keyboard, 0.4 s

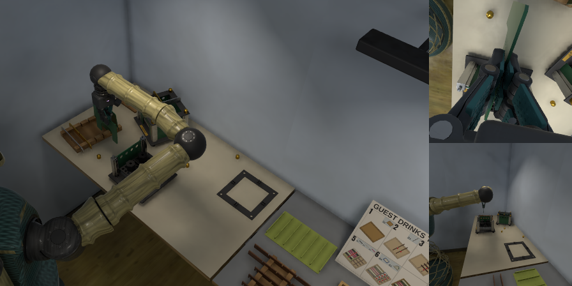R -368 1312 1371, -2 100 -1, 70 2 72, 2. Base. Camera 2332, 6 72 69, 100 -8 0

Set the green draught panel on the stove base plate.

> d43 r28 s74 i1 q2 x2
